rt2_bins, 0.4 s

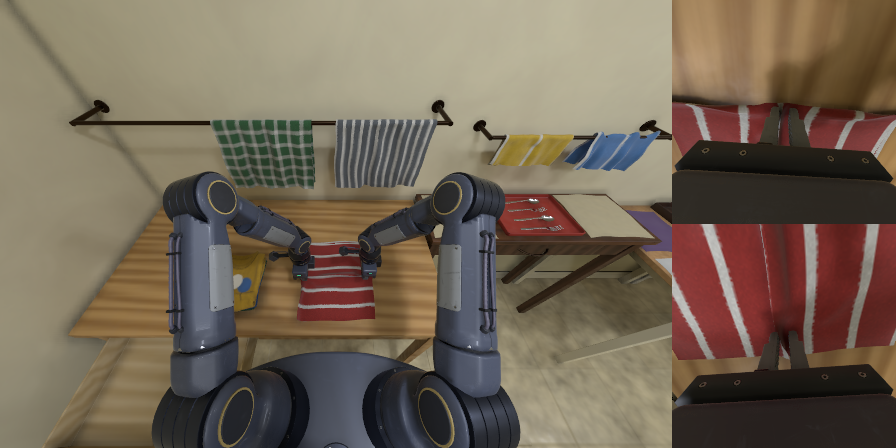R 465 -109 834, 0 0 -100, 100 0 0, 13. L 459 118 834, 0 0 -100, 100 -1 0, 12. Base. Head 0 49. Camera 51 0 1596, 66 0 -75, 0 -100 0

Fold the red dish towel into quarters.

0 128 127 130 128 128 128 237 128 128 130 128 128 128 237 128 128 128 128 128
